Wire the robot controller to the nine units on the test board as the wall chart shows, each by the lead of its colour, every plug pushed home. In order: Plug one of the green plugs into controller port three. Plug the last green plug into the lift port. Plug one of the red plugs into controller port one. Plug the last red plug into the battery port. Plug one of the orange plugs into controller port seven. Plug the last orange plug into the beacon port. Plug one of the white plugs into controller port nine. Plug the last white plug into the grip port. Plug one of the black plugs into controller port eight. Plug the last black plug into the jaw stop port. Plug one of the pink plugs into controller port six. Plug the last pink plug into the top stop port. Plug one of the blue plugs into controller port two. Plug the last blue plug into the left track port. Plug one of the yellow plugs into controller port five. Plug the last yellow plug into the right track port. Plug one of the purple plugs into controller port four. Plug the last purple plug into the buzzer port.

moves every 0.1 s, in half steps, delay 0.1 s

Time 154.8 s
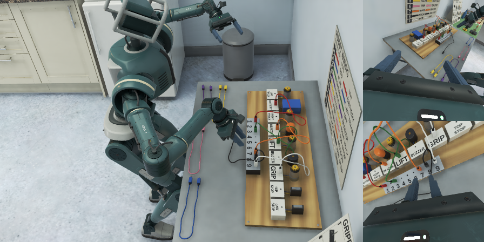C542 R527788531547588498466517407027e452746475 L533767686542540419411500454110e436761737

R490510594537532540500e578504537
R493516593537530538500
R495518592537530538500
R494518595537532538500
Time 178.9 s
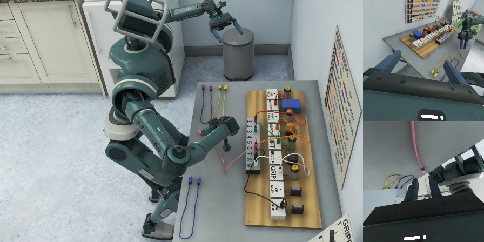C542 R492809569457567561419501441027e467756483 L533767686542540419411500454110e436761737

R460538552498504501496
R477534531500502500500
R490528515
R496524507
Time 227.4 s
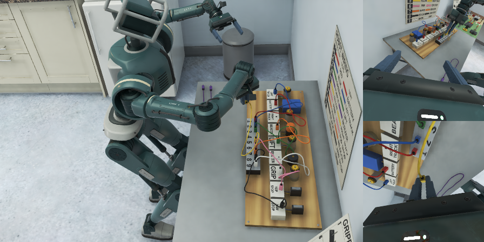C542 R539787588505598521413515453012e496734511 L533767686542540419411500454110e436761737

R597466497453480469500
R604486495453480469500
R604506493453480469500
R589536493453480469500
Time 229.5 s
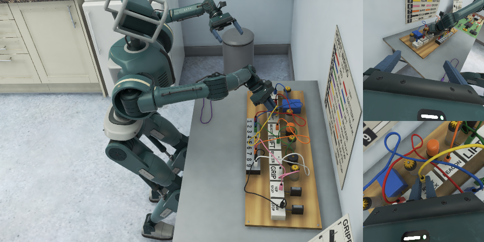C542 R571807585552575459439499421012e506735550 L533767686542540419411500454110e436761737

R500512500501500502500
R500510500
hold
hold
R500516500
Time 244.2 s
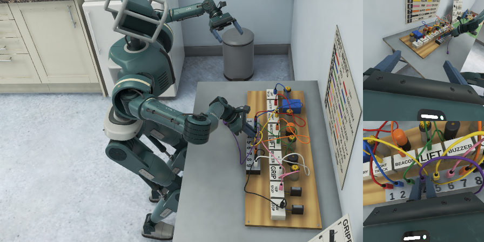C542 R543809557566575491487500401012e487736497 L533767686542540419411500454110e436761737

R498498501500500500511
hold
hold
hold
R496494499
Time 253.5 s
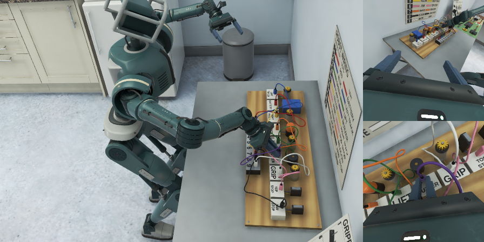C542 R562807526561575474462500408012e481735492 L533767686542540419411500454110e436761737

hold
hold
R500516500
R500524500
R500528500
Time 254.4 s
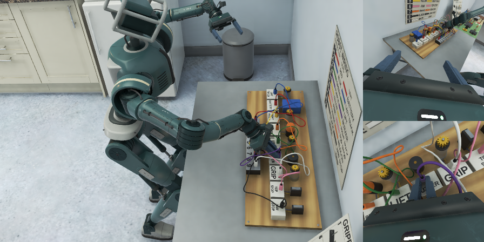C542 R562809526562574474462500408012e482737492 L532767686542540419411500454110e436761737

R500500500
R500498500
hold
hold
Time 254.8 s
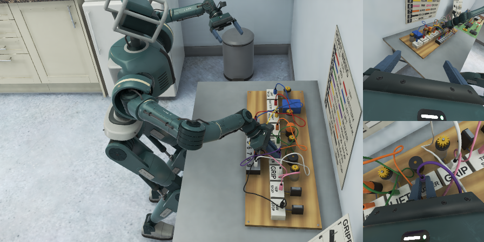C542 R562809526561575475462500408012e481736492 L533767686542540419411500454110e436761737

hold
hold
R500496500
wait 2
R500496500499500498514
R500494500499500498511
R492488502
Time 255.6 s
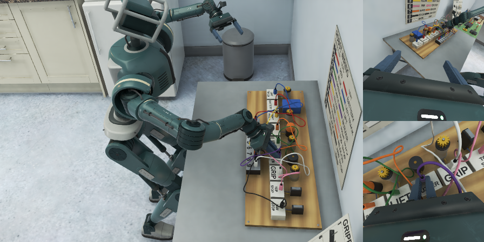C542 R562809526561575475462500407020e481736492 L533767686542540419411500454110e436761737

R485478504
R477460508
R472446510500502500504
R466428511498502499500
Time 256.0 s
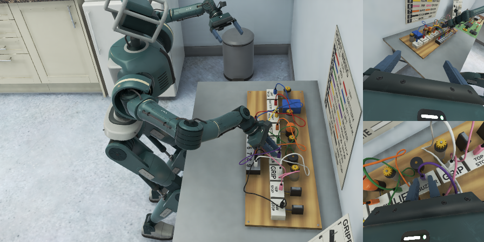C542 R559804527562575475462500407023e479734490 L533767686542540419411500454110e436761737

R457420511498504499500e476458488
R445422521497504497500e477460490
R433440536498504494500e487470499
R426466555498504494500
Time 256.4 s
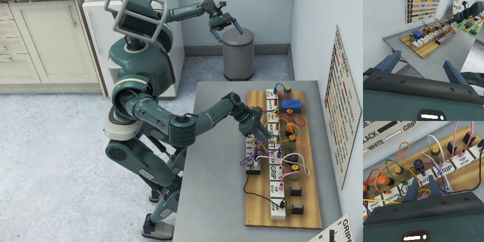C542 R549787531563573472460500408027e474725488 L533767686542540419411500454110e436761737

R425486569497504497500
R438498585497506497500
R453500595497506497500
R462498601498504494500
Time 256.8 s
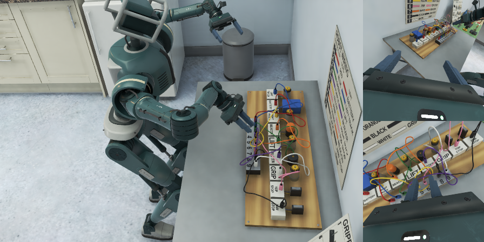C542 R536784544564571470457500410027e479723493 L533767686542540419411500454110e436761737

R468496599498504494500
R474496590
R480498572498502499500
R488498542
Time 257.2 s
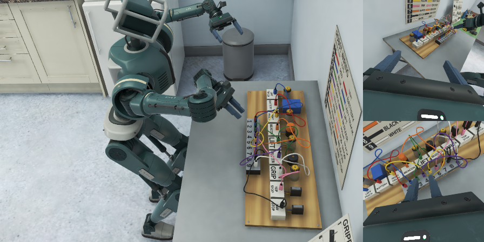C542 R529783564566568467455500411027e494722511 L533767686542540419411500454110e436761737

hold
R500500500502500499500
hold
hold
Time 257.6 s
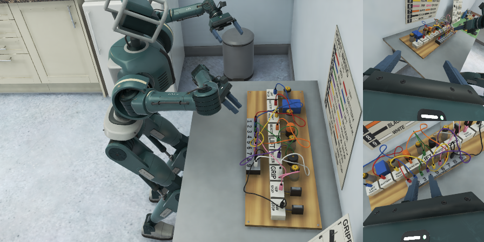C542 R528782569566567466454500411027e497722517 L533767686542540419411500454110e436761737

hold
hold
R500502500
R502502499
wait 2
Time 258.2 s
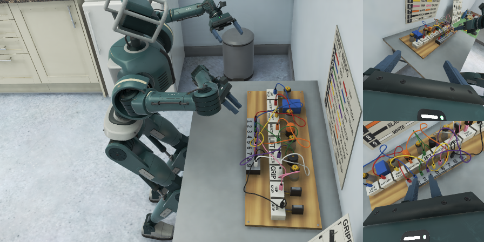C542 R528783569566567466454500411027e497723517 L533767686542540419411500454110e436761737

hold
hold
hold
hold
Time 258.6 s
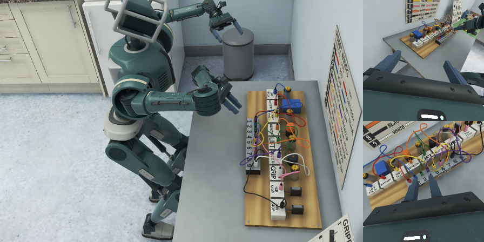C542 R528783569566567466454500411027e497723517 L533767686542540419411500454110e436761737

hold
hold
hold
hold
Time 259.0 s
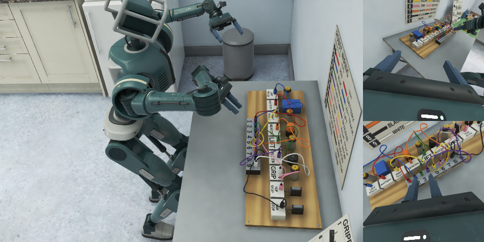C542 R528783569566567466454500411027e497723517 L533767686542540419411500454110e436761737

done
